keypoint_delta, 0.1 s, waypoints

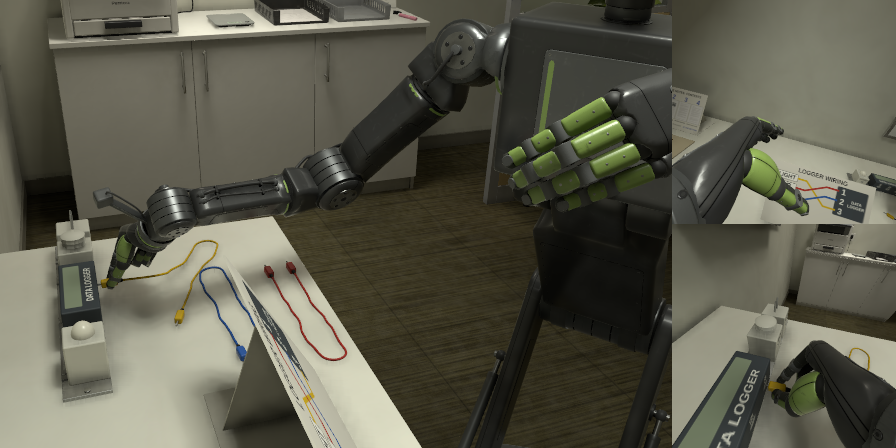R -378 668 1114, -47 87 -12, -25 0 97, 3, tips 16 32 124, 16 54 126, 6 45 63, -10 43 56, -22 42 51. L 186 226 589, -66 64 39, 62 17 77, 96, tips 15 12 123, 21 -106 124, 4 -106 125, -13 -107 122, -28 -104 102. Base. Camera 719, 1 45 89, 100 -2 0

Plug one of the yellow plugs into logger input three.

R510502503503501497500501507t500496500i500504500m500500500r500500500l501499500 L499500500500500500500500500 B500500500
